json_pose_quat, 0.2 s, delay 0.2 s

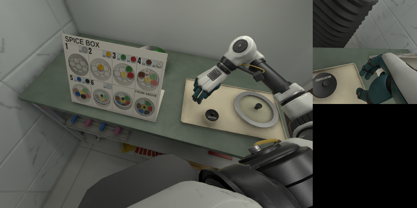R 333 -352 104, -1 7 -100, -15 99 7, 26, tips 15 26 124, 24 67 125, 6 67 125, -10 40 66, -21 39 60. Base. Camera 98 -34 591, 48 -22 -85, -37 -93 3
{"arm": {"position": [0.333, -0.352, 0.104], "rotation": [0.003, 0.074, -0.997, -0.034], "gripper": 0.026, "thumb": [0.015, 0.026, 0.124], "index": [0.024, 0.067, 0.125], "middle": [0.006, 0.067, 0.125], "ring": [-0.010, 0.040, 0.066], "little": [-0.021, 0.039, 0.060]}, "base": [0.000, 0.000, 0.000]}

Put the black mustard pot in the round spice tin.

{"arm": {"position": [0.332, -0.350, 0.105], "gripper": 0.027, "middle": [0.006, 0.068, 0.126]}, "base": [0.007, 0.016, -0.141]}
